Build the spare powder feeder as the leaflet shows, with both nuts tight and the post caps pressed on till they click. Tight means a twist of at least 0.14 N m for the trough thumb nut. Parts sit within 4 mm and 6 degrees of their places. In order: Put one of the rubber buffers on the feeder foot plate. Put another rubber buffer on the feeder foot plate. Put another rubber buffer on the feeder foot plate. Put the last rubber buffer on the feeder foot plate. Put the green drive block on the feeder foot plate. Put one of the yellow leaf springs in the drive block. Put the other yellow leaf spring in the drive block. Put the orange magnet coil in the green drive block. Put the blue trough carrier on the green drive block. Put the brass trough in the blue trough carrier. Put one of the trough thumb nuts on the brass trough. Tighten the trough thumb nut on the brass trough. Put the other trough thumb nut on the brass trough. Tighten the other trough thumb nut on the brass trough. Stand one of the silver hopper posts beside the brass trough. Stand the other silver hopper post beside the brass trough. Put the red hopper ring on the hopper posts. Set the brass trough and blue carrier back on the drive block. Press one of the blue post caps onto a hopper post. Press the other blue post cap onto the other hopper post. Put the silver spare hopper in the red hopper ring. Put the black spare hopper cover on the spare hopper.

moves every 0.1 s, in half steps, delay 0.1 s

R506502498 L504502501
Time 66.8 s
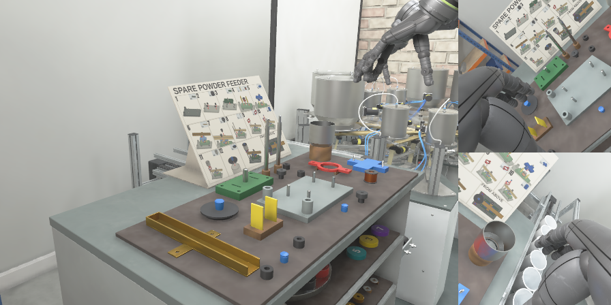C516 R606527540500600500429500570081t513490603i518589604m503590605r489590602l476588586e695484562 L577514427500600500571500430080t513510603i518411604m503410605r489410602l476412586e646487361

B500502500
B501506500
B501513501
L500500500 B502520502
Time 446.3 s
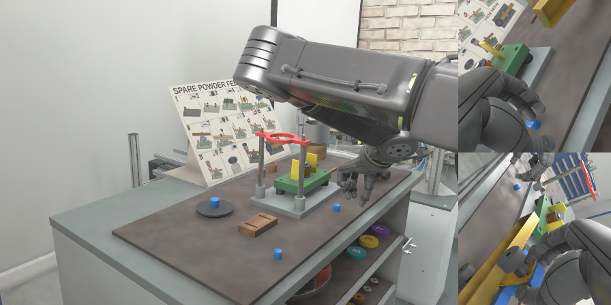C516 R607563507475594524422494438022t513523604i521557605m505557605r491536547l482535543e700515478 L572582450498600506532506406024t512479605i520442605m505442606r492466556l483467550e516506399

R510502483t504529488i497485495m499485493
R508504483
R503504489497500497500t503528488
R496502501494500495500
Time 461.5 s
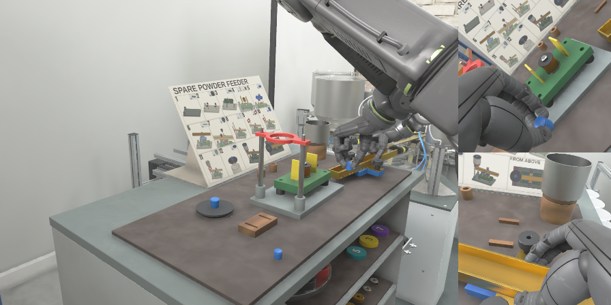C516 R601581520455583469443500582030t511518604i519560605m505560605r492536547l482535543e695514483 L564560445496600504565506424005t513470604i521451605m506453605r491464547l482465543e526476394

Rt507539483m500480492
Rt506537485i498481494m499481493
R501494496t506533488i498483495m498483494
Rt506529490i498486496m499485495
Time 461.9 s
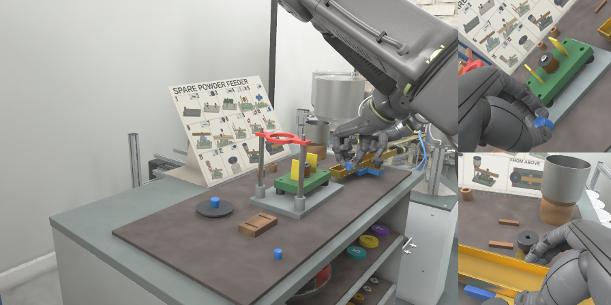C516 R601580521454583469443500582030t510517604i519560605m505560605r492536547l482535543e695514483 L564560445496600504565506424005t513470604i521451605m506453605r491464547l482465543e526476394

Rt506526492i499487497m500487495
Rt506522494i499489497m500488496
R500494500498496501500t506521495i499489498m500489497
R497492503498490501500t505520495
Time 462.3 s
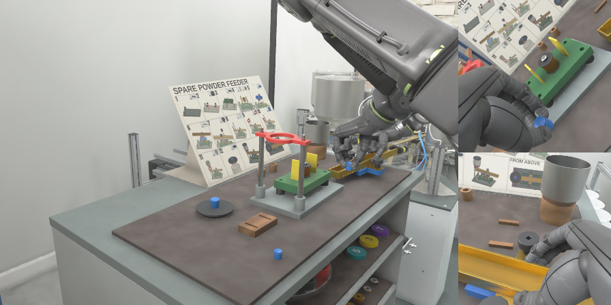C516 R601580521455583469443500582031t512517605i519560606m505560606r492536547l482535543e695514483 L564560445496600504565506424005t513470604i521451605m506453605r491464547l482465543e526476394

R493488506497482503500t504522494i499489497m500489496
R492486509497476503500i499488497
R492484509495476504500t504527492i499486496m499486495
R492484509497478503500t505532489i499484495m499484493
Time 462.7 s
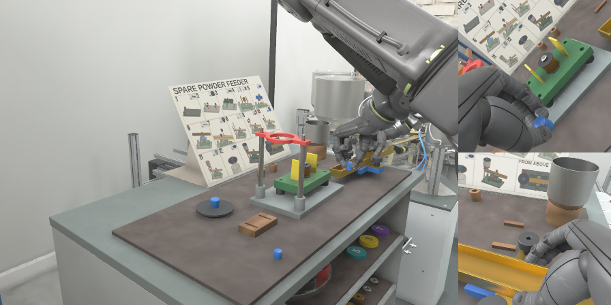C516 R601579522458582462434501575031t512517605i519560606m505560606r492536547l482535543e693515484 L564560446496600504565506424005t513470604i521451605m506453605r491464547l482465543e526476394

R493486506497482503500t505533488i499483495m499483493
R495488504499486502500
R498490501 Lt501481492i498510496
Rt506532489i498484495m500484494
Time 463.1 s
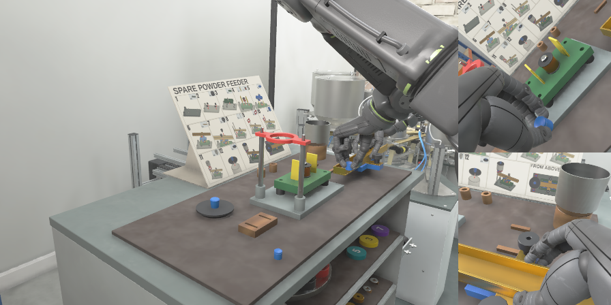C516 R600578523460581457428501569030t512517605i520560606m504560606r492536547l482535543e691517486 L564560446496600504565506424005t513470604i521451605m506452605r491464547l482465543e526476394

Rt506530490i498485496m500485494
Rt506528491i498486496m500486495
Rt505526492i499487496m500487495
Rt504524493i499488497m500488496
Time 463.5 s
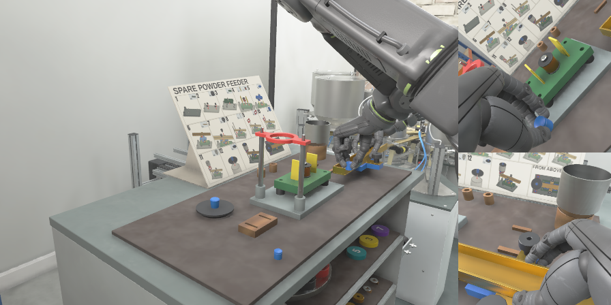C516 R600578523461581457428501569030t512517605i519560606m504560606r492536547l482535543e691517486 L564560445496600504565506424005t513470604i521451605m506452605r491464547l482465543e526476394

hold
R501500498499498502500t504523494
R503512497498498507500
R503520497498500509500
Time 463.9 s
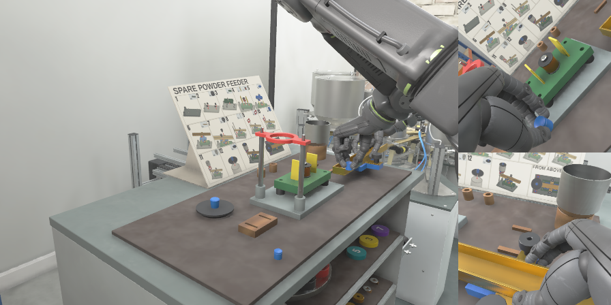C516 R600579523460581456427501568031t512517605i519560606m504560606r492536547l482535543e691517486 L564560445496600504565506424005t513470604i521451605m506452605r491464547l482465543e526476394

R504524499498500509500t504524493
R504522499t504527491i499486496m500487494
R504518499499500504500t504530490i499484496m500485494
R503510495t505533488i499483495m500484493
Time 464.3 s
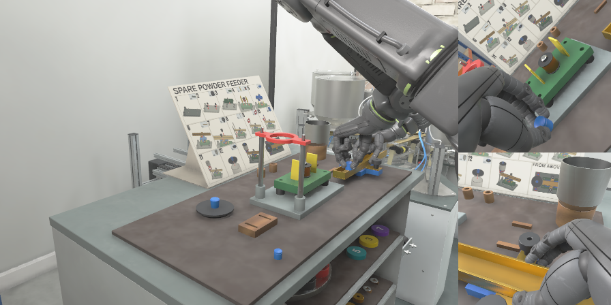C516 R600583524457579456427499568030t512517605i519560606m504560605r492536547l482535543e690518487 L564560446496600504565506424005t513470604i521451605m506452605r491464547l482465543e526476394

Rt505534487i499482494m500483493 Lt503482493
hold
Rt505532488i499484495m500484493
R499494498t505530490i499485496m500485494
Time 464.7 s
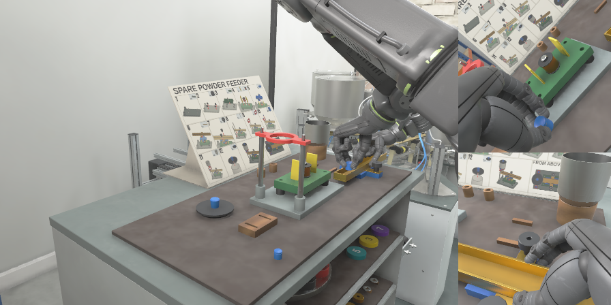C516 R600584523456578456427498568030t512517605i520560606m505560605r492536547l482535543e690518487 L564560445496600504565506424005t513470604i521451605m506452605r491464547l482465543e526476394

Rt505528491i499486496m500486495
R499498498t503519496i499491498m500491497
Rt501506499i499497499m500497499
Rt500499500i500501500m500501500
R501496496502500499500i500501500m500501500
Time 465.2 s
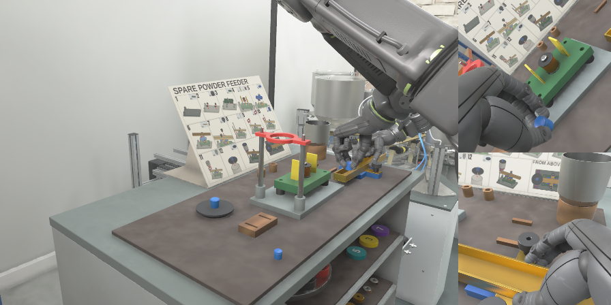C516 R600584523456578456427498568032t512516605i520560606m505560606r492536547l482535543e690518487 L564560445496600504565506424005t513470604i521451605m506452605r491464547l482465543e526476394

Rt500499500i500502500m500502500
Rt500498500i500502500m500502500
Rt501494500i500506500m500506500r500500501l500500501
Rt501496500i500505500
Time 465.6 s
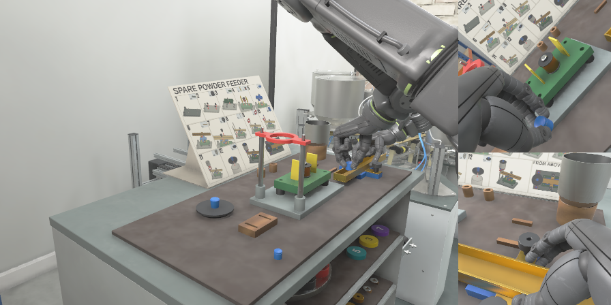C516 R600584523457579456427498568039t512513605i520564606m505564606r492536548l482535543e690518487 L564560445496600504565506424005t513470604i521451605m506452605r491464547l482465543e526476394

Rt501499500i500502500m500502500r500498505l500499504
Rr500499503l500499503
Rl501498503
Rt500501500r500500502l501499503
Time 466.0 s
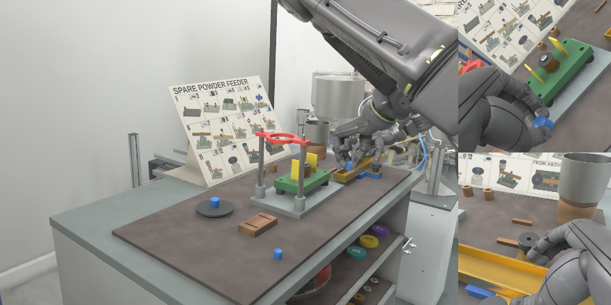C516 R600584523457579456427498568042t512512605i520566606m505566606r492534552l482533548e690518487 L565560445496600504565506424005t513470604i521451605m506452605r491464547l482465543e526476394

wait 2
R499498498501500498500r500500502l500500501
R499502496509500489500l500500502
R496504495515498481500
R496506495520498477500r500500501
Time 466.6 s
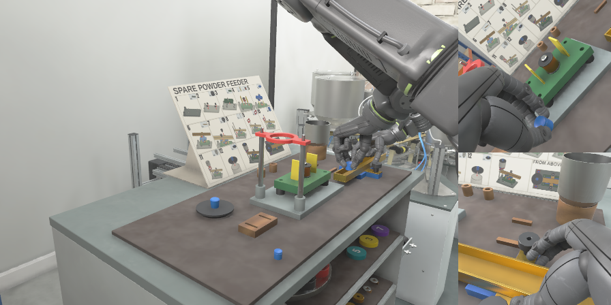C516 R600584523458580457427498569042t512512605i520566606m505566606r492534554l482532550e690518487 L565560445496600504565506424005t513470604i521451605m506452605r491464547l482465543e526476394

R497506497519498478500l500501501
R497504497514500485500r500499501
Rl500500499
hold
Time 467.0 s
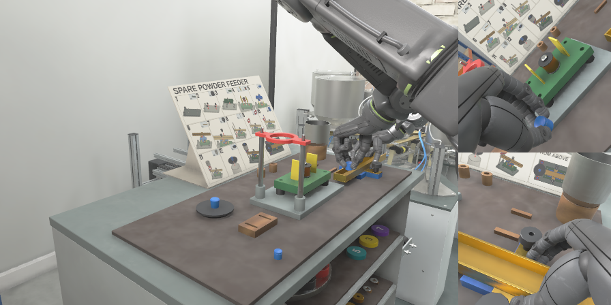C516 R600586523468588465427500568042t513512605i520566606m505566606r492534555l482533551e690518487 L564560445496600504565506424005t513470604i521451605m506452605r491464547l482465543e526476394

Rt500501499m501500499
hold
Ri500499500m500499500
Rt500507500i500494500m500495500
Rt500511500
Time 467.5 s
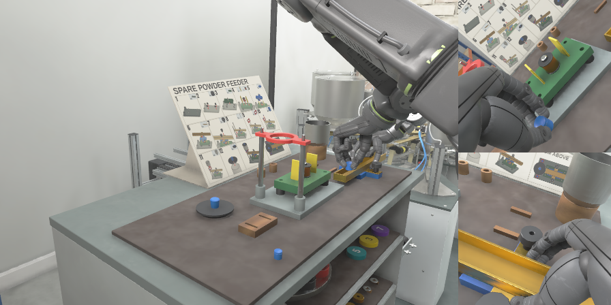C516 R600586523469589467427500568042t513511604i520566606m505566605r492533556l482533550e690518487 L565560445496600504565506424005t513470604i521451605m506452605r491464547l482465543e526476394

Rt500507501i500494500m500495500
Rt500501500i500498500m500499500
Rt501517496i499491498m500490497r500501498l500500499
Rt503532489i498483495m499483494r500500497l500500498
Rt504540482i498479492m499478491l501500498
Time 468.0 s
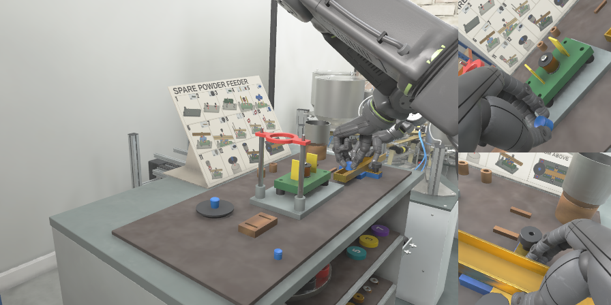C516 R600586523469589467427500568034t513516605i520560606m506564606r492534555l482533549e690518487 L564560445496600504565506424005t513470604i521451605m506452605r491464547l482465543e526476394

Ri498480493r500500498l501500498
Rt504541481i498478492m499476490r500500498l501500498
Ri497479493r500500498l500500498
Rr500500498l500500498
Rt504539483i497480493m499477491r500500498l500500498
Rt504536485i499481494m499478492r500500498
Rt504534486i499482494m499479492r500501498l500501498
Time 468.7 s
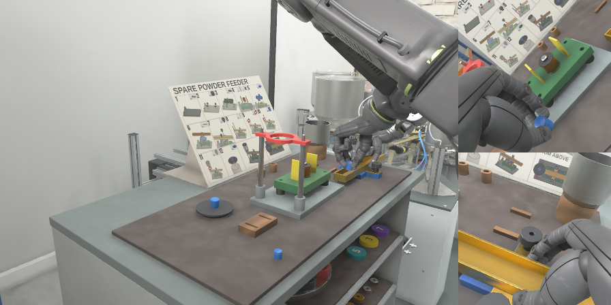C516 R600586523469589467427499568032t513517604i520559605m505564606r492533549l482533545e690518487 L564560445496600504565506424005t513470604i521451605m506452605r491464547l482465543e526476394

R501498498t503533488i499483495m499480493
R501496496t503532488
R501490498t503531489i498484496m500481494r499501499l500501499
R501486498
R499478496t503530489
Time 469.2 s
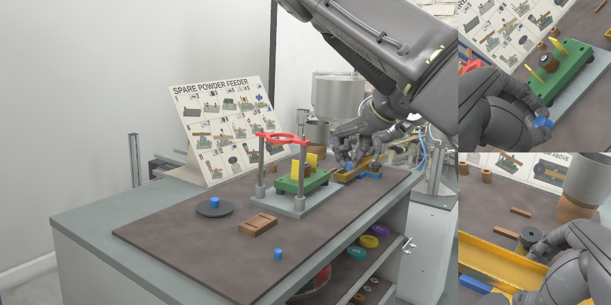C516 R600585523469589467427500568032t512517604i520560606m506565606r492535548l482534543e690518487 L564560446496600504565506424005t513470604i521451605m506452605r491464547l482465543e526476394

R499474496t503529490i499484495m499481493r500501499l500501500
R499472496t504527491i499485495m499482493
R501474498t504526492i498486496
R501480498i498486496m499483494r500501500
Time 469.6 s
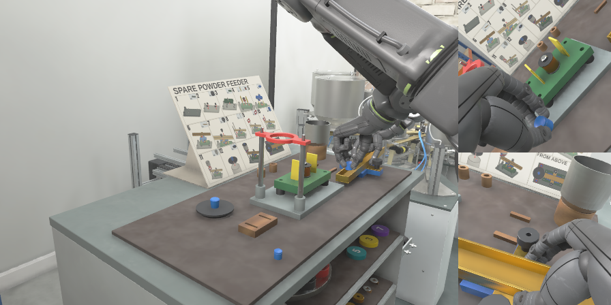C516 R600582523469589467427500568032t512517604i520559606m506564606r492536547l482535543e691517486 L564560445496600504565506424005t513470604i521451605m506452605r491464547l482465543e526476394

R501480498
Rt505528491i499485496m499482493
Rt505532488i498483495m499480492
Rt506536486i498481494m499478491
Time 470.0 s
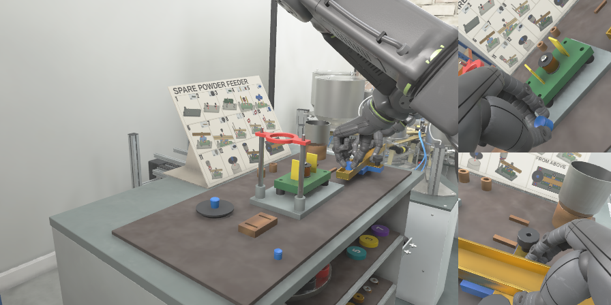C516 R600580523469589467427500568032t512517604i520560606m505565606r492536547l482535543e691516486 L564560445496600504565506424005t513470604i521451605m506452605r491464547l482465543e526476394

Rt506536485i498480493
Rt506537484m499477490 Lt503482493i496511496
hold
R499494498t506536485
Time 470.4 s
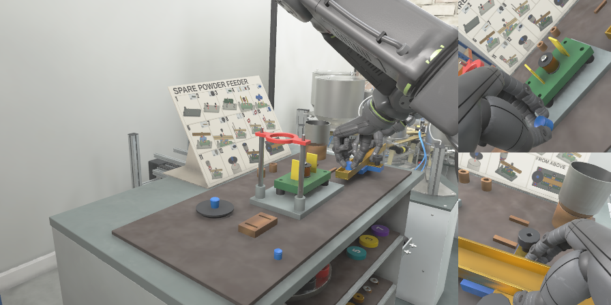C516 R600580523469589467427500568032t512517604i520560606m505564606r492536547l482535543e691516486 L564560445496600504565506424005t514470604i520451605m506453605r491464547l482465543e526476394

R495488497499500502500t506535486i497481494m500478491
R489482499497500503500t506533487i498482494m500479491
R484472501495500504500t505531489i498483495m500480492
R478468504495500506500t505529490i499484495m500481493 Lt500481493i498513495m499507496
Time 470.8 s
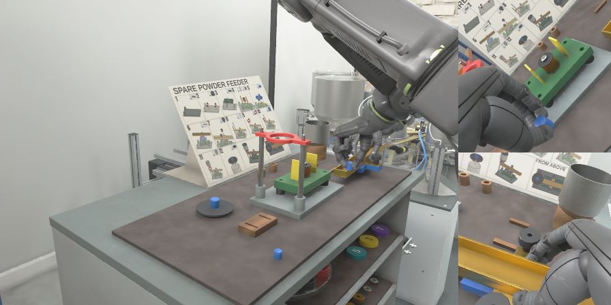C516 R599579524468588466427500568032t513517604i520560606m505564606r492536547l482535543e691517486 L564560445496600504565506424005t516470604i519450605m506454605r491464547l482465543e526476394

R476464505495500506500t504528491m500482493
R476464503495500506500i498485496
R482470501495500506500t504527491i498485496 Lt499484494i498511496m499505497
R485476500 Lt498488495i499509496m500504498
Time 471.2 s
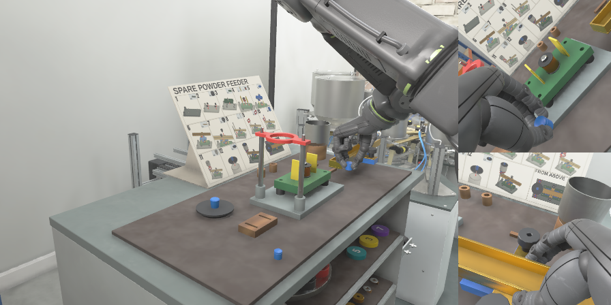C516 R595574525466586463427500568032t513517604i519560606m506564606r492536547l482535543e689517488 L564560446496600504565506424005t515470604i520451605m505453605r491464547l482465543e526476394

Rt504528491 Lm500504498
Rt505534487i498481494m499479491 Li498509497
Rt505536486m499478491 Lt501487496i498507498
Ri498480493
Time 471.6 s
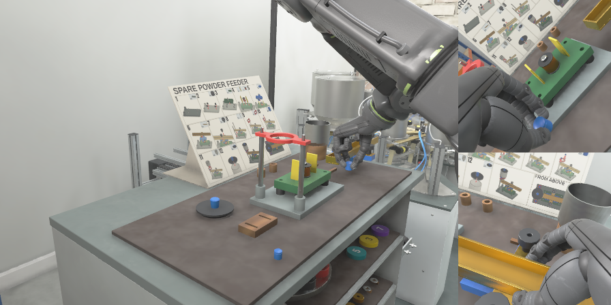C516 R594573525465586463427500568032t513517604i519560606m505564606r492536547l482535543e688517488 L564560445496600504565506424006t512471604i520451605m505452605r491464547l482465543e526476394

hold
hold
R499490496t505534487i499482494m499479491
R495482497t505533488m499480492
R491472496499500502500t505532489i499483495
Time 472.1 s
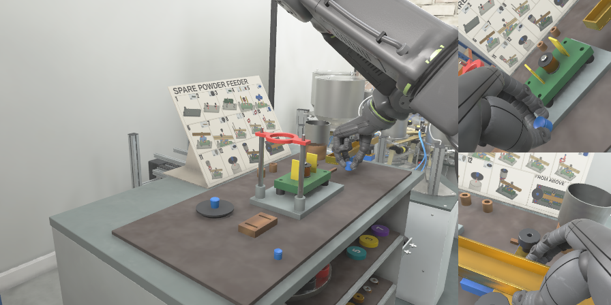C516 R594573525465586463427500568032t513517604i519560606m505564606r492536547l482535543e688517488 L564560445496600504565506424006t512470604i520451605m505452605r491464547l482465543e526476394

R486464496t504531489m500481492
R479456494499498504500t504530489i498484495
R475448493t504530490
R470444490501496504500
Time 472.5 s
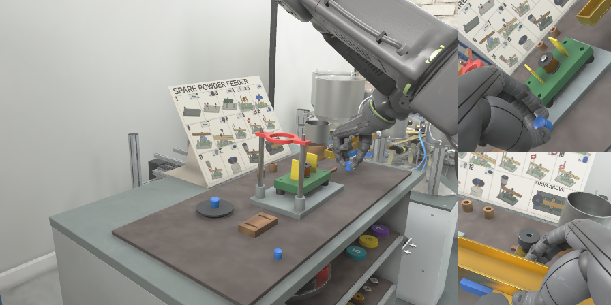C516 R591568525464585462426499568032t513517604i520559606m506564606r492536547l482535543e688517489 L564560445496600504565506424006t512470604i520451605m505452605r491464547l482465543e526476394

R466444485499496504500
R462448476 Lt503487496i498508497
R456458465
R453470453501498502500
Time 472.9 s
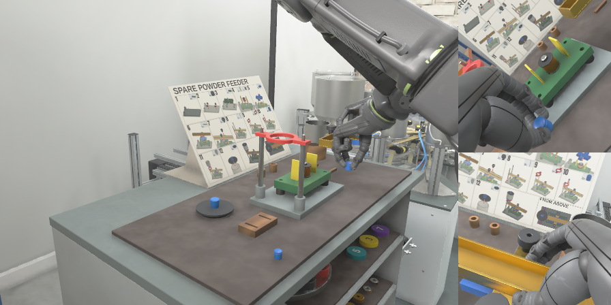C516 R585560523463585462425498566032t513517604i520559606m506564606r492536547l482535543e685518490 L564560446496600504565506424006t513470604i520451605m505452605r491464547l482465543e526476394

R451480447
R452488443
R451492439
R451494439
